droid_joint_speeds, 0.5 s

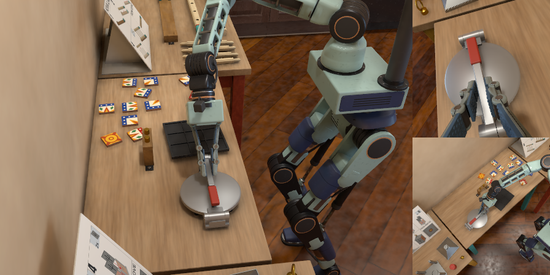R joints 30 74 71 103 123 -36 -35, 503 311 72, 1 59 -81, 100 0 1, 15. Torso joints 357. Base. Camera 650 1265 914, -12 -79 -61, -99 14 0

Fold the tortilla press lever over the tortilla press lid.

[0.00, 0.01, 0.00, 0.00, 0.00, 0.01, -0.01, 0.76, 0.000, 0.000, 0.000, 0.000]
